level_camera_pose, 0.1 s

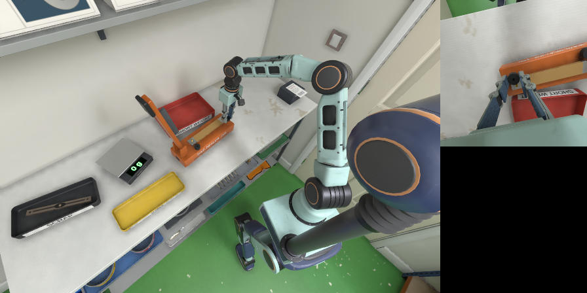R 85 745 695, 0 100 1, -70 0 -71, 29. Base. Camera 873, 5 82 57, 100 -6 0
R521686424500600501430500429029 B500500500

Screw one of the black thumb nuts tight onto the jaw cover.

R519686427500600501430501429022
